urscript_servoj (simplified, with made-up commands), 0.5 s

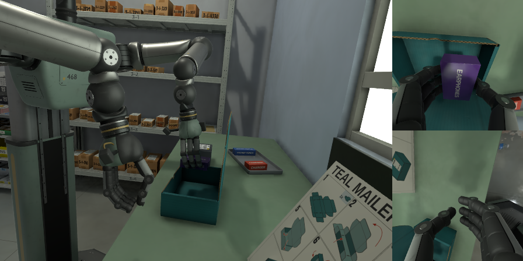R joints 101 49 -108 123 -72 -18 -48, 516 -222 939, 34 -1 -94, -82 -50 -29, 5, tips 0 -12 145, 23 11 146, 0 10 146, -23 10 147. L joints 104 28 -113 115 -72 -9 99, 506 128 923, 22 5 -97, -23 97 -1, 53, tips 0 37 145, 23 -34 146, 0 -34 147, -23 -34 147. Torso joints 743. Base. Camera 819 -613 1218, -38 89 -23, 91 41 7
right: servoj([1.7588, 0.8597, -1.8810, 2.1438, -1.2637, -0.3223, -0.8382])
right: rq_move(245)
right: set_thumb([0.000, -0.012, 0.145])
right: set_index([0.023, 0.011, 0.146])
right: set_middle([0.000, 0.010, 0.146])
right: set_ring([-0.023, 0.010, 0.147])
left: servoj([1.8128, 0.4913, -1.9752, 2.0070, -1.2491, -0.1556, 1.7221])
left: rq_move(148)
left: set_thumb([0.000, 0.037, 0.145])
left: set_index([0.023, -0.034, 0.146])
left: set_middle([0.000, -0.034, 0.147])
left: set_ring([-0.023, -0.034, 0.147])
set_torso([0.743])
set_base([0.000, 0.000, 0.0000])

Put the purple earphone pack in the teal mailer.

right: servoj([1.7628, 0.8608, -1.8792, 2.1467, -1.2670, -0.3186, -0.8359])
right: rq_move(244)
right: set_thumb([0.000, -0.013, 0.145])
right: set_ring([-0.023, 0.011, 0.147])
left: servoj([1.6864, 0.4559, -2.0554, 1.9224, -1.1443, -0.2770, 1.6688])
left: rq_move(178)
left: set_thumb([0.000, 0.024, 0.143])
left: set_index([0.023, -0.028, 0.146])
left: set_middle([0.000, -0.027, 0.146])
left: set_ring([-0.023, -0.026, 0.146])
set_torso([0.741])
set_base([0.000, 0.000, 0.0001])
